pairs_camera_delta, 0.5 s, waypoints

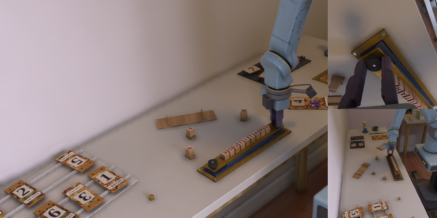R 330 37 1360, 11 86 50, 28 46 -84, 24. Camera 788, -11 -86 -50

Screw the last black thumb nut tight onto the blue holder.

position x=-11 y=+1 z=+5 rotation rx=+7.1 ry=+55.8 rz=+32.6 grip=-24
